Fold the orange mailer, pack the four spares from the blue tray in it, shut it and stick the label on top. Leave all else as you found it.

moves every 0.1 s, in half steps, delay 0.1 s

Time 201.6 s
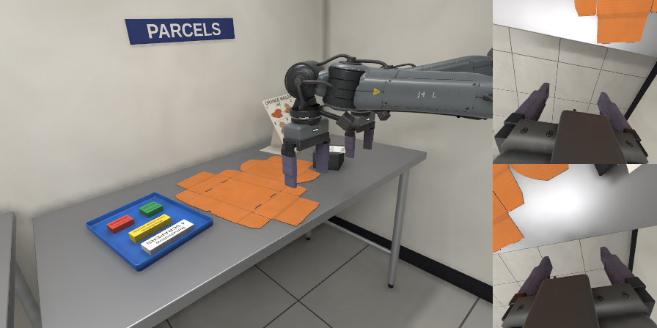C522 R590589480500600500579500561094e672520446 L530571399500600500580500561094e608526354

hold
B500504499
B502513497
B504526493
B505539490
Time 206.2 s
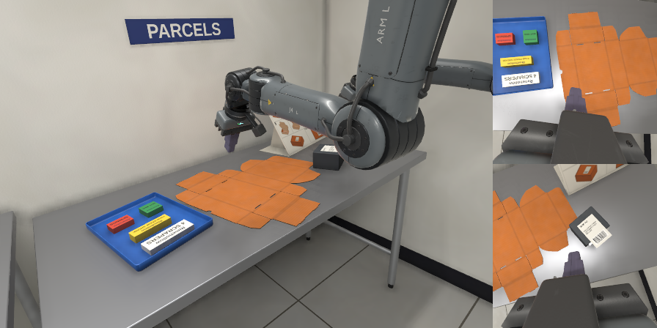C522 R583567510473586544586500552000e658530421 L483567450473586544585500552000e545532349

R501540498e500540500 L501540498e500540497
R498538499e498540499 L498538499e501540498
R500540500e500540500 L500540500e500540500
R500542500e500540500 L500542500e500540500
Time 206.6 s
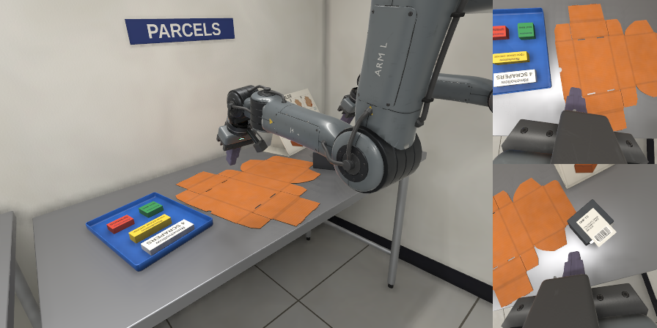C522 R583578510473586544586500552000e659542421 L483578449473586544585500552000e545543349

R500538500e498540499 L500536500e500540500
R500536500e498540499 L500536500e500540500
R500540500e500540500 L500540500e500540500
R500540500e500540500 L500540500e500540500
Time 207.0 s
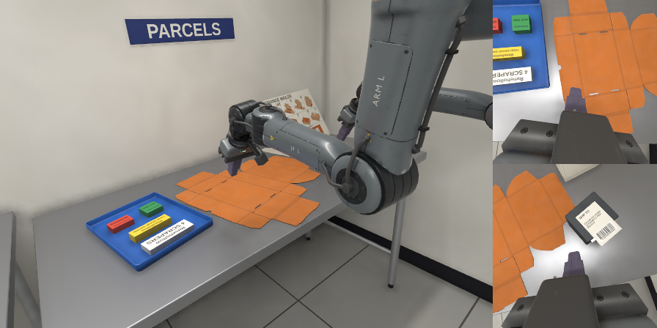C522 R583587510473586544586500552000e658550421 L483587450473586544585500552000e545552349

R500538500e500540500 L500540500e500540500
R500538500e500540500 L500538500e500540500
R500540500e500540500 L500540500e500540500
R500536500e497540500 L500536500e498540499
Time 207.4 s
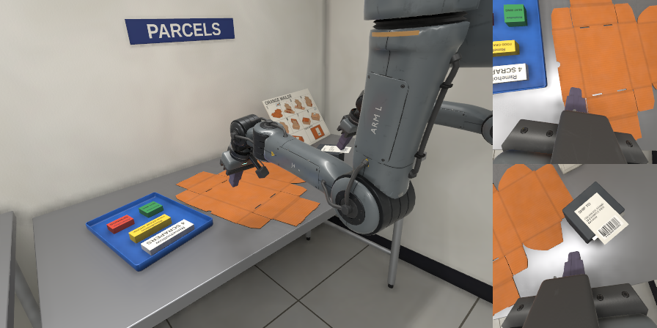C522 R583596510473586544586500552000e659559421 L483596450473586544585500552000e545561349

R500526500e496540499 L500526500e497538500
R500512500e496524499 L499512502e497524500
Le500506500
hold
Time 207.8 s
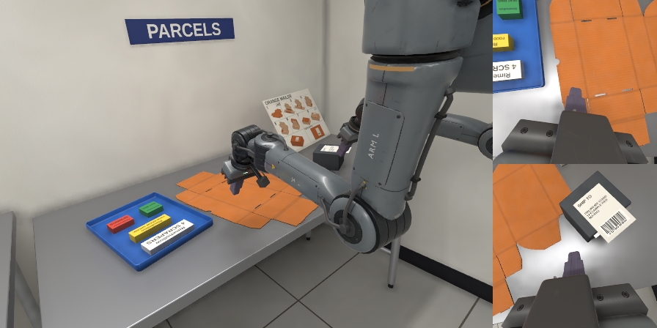C522 R583600510473586544586500552000e658565420 L483601449473586544585500552000e544566349

R500502500
L501502498
hold
Le490500490
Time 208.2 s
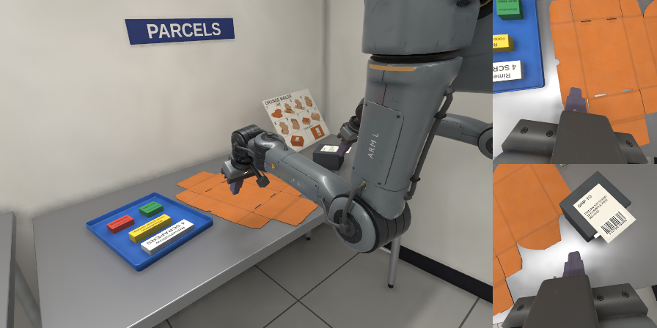C522 R583600510473586544586500552000e658565420 L483600450473586544585500552000e545566349

Le470502480
Le458500476
Le457498477
Le456494482
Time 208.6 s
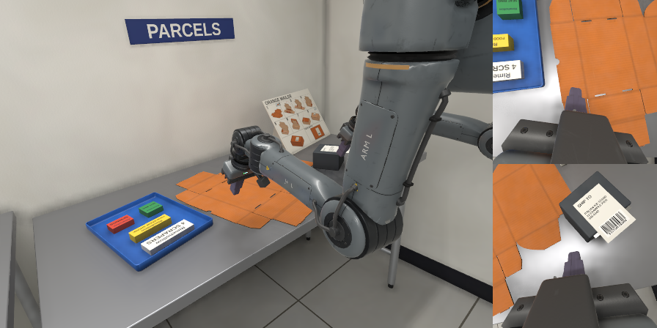C522 R583600510473586544586500552000e658565420 L483601449473586543585501552000e539566346

Le453492482
Le451490485
Le449488488
L499500502501500498500e444486490
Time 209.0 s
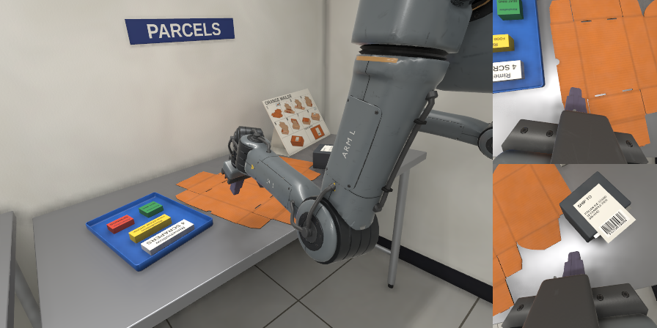C522 R583600510473586544586500552000e658564420 L483600450473586544585501552000e525564341

Le440482492
Le439476494
Le435470496
Le431466498
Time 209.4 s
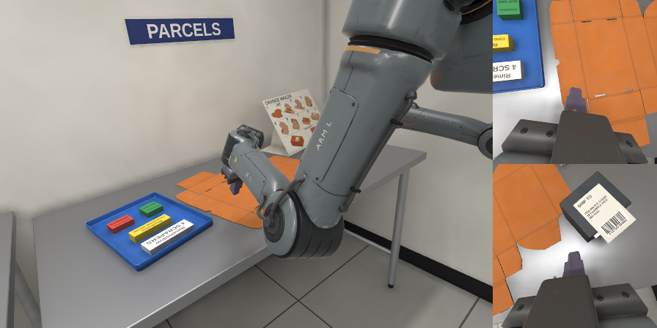C522 R583600510473586544586500552000e658565420 L483600450473586544585500552000e510558339

Le432460501
Le432454503
Le432450506
L500500500e436448509
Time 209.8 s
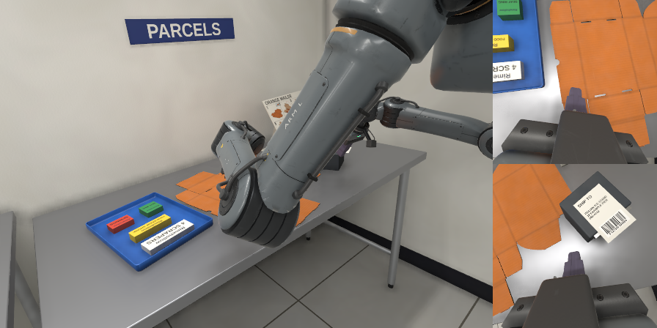C522 R583600510473586544586500552000e658564420 L483600450473586544585500552000e495548340

Le440444512
Le443442515
Le448440518
Le454440520
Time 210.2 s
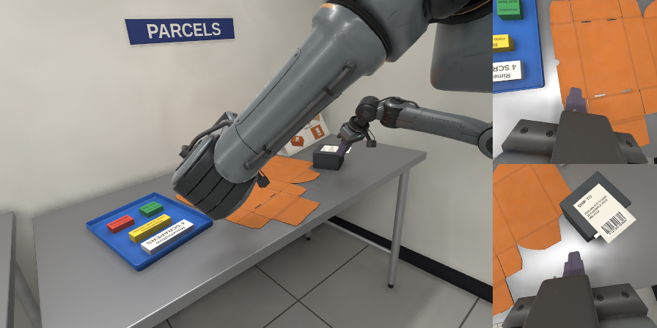C522 R583600510473586544586500552000e658565420 L483601450473586544585500552000e482535343

Le460440522
Le472456517
hold
hold
